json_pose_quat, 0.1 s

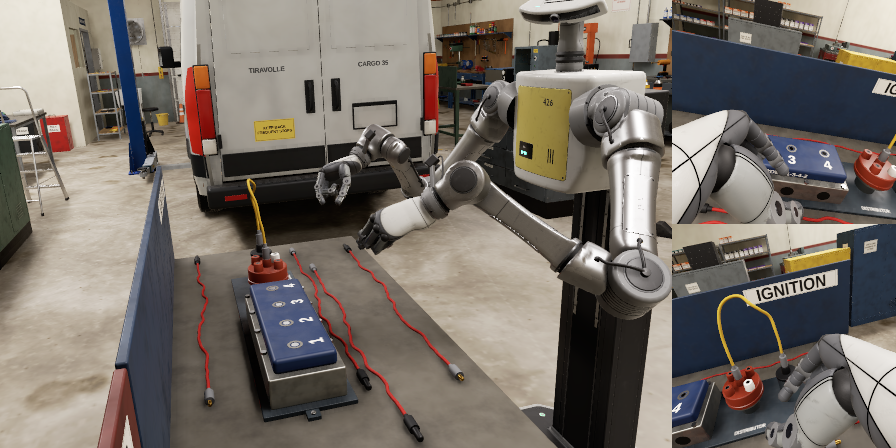R 624 -190 223, 32 63 -71, 89 -45 0, 14, tips 15 29 134, 16 72 135, 7 47 80, -10 43 71. L 632 189 225, 22 -67 -71, -95 -30 -1, 18, tips 15 -27 134, 16 -75 135, 7 -47 80, -11 -43 71. Base. Camera 972 1239 604, -23 -93 -29, -96 26 -5
{"right": {"position": [0.624, -0.190, 0.223], "rotation": [0.197, -0.788, -0.485, -0.325], "gripper": 0.014, "thumb": [0.015, 0.029, 0.134], "index": [0.016, 0.072, 0.135], "middle": [0.007, 0.047, 0.080], "ring": [-0.010, 0.043, 0.071]}, "left": {"position": [0.632, 0.189, 0.225], "rotation": [0.220, 0.745, -0.547, 0.311], "gripper": 0.018, "thumb": [0.015, -0.027, 0.134], "index": [0.016, -0.075, 0.135], "middle": [0.007, -0.047, 0.080], "ring": [-0.011, -0.043, 0.071]}, "base": [0.000, 0.000, 0.000]}

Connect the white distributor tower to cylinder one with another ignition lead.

{"right": {"position": [0.625, -0.190, 0.222], "rotation": [0.198, -0.787, -0.484, -0.326], "thumb": [0.014, 0.029, 0.134], "index": [0.016, 0.071, 0.135]}, "left": {"position": [0.633, 0.189, 0.224], "rotation": [0.220, 0.746, -0.547, 0.310], "thumb": [0.014, -0.027, 0.134]}, "base": [-0.029, 0.014, 0.000]}
